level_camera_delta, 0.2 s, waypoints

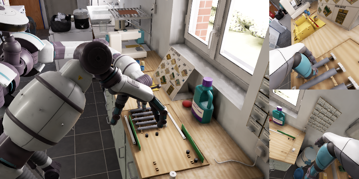R 10 443 541, 0 100 0, 100 0 4, 119, tips 21 -14 152, 30 130 154, 6 130 155. L 63 888 1211, 6 98 -20, 25 -21 -95, 14, tips 22 -40 152, 29 -75 155, 5 -75 155. Base. Camera 922, 0 52 85, 100 -1 0

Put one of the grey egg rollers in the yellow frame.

R500500499t500500500i500500500m500500500 L500499499500500500486t501486495i500511497m500507498 B500500500
